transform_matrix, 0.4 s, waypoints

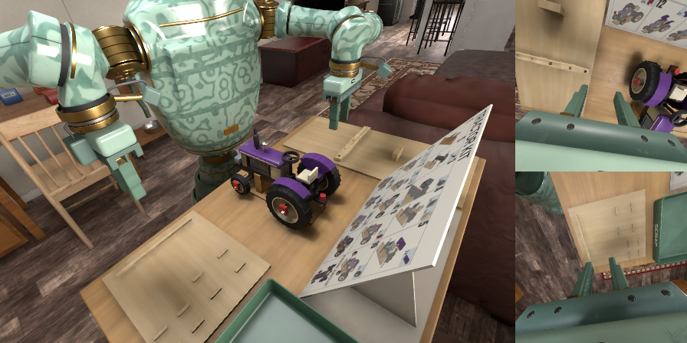R 430 -367 233, 1 1 -100, 98 18 1, 29. L 471 143 169, 0 0 -100, 18 -98 0, 48. Base. Camera 829 -388 498, -64 45 -61, 63 77 -9
right matrix: -0.182 0.983 0.009 0.430 0.983 0.182 0.008 -0.367 0.006 0.010 -1.000 0.233; gripper: 0.029
left matrix: 0.983 0.185 0.004 0.471 0.185 -0.983 -0.002 0.143 0.004 0.003 -1.000 0.169; gripper: 0.048
base: 0.000 0.000 0.000

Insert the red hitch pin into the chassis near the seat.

right matrix: -0.182 0.983 0.009 0.430 0.983 0.182 0.007 -0.368 0.005 0.010 -1.000 0.233
left matrix: 0.983 0.185 -0.008 0.463 0.185 -0.983 0.006 0.157 -0.007 -0.007 -1.000 0.166; gripper: 0.051
